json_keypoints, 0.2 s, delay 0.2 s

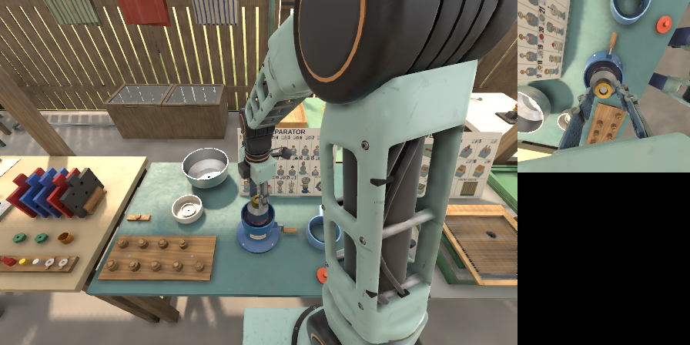R 405 138 222, 0 0 -100, -85 -52 0, 47. Base. Camera 0 135 766, 69 0 -73, 0 -100 0
{"arm": {"points": [405.0, 138.6, 341.8, 434.0, 155.5, 221.8, 376.8, 120.5, 221.8]}, "base": [0.0, 0.0, 0.000]}

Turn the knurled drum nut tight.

{"arm": {"points": [405.3, 138.5, 341.6, 411.4, 170.9, 221.5, 399.4, 104.9, 221.8]}, "base": [0.0, 0.1, 0.000]}
